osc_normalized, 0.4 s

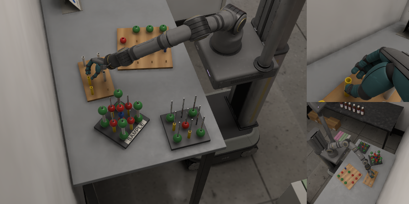R 693 7 75, 56 21 -80, 34 -94 0, 22, tips 12 22 104, 18 56 106, 3 56 105. Base. Camera 718 1083 1484, -15 -52 -84, -96 27 1

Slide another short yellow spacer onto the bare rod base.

[0.038, 0.015, -0.056, 0.000, 0.000, 0.000, 0.73, 0.001, 0.032, -0.001, 0.000, -0.038, -0.001, 0.000, -0.035, 0.000, 0.000, 0.000, 0.000]
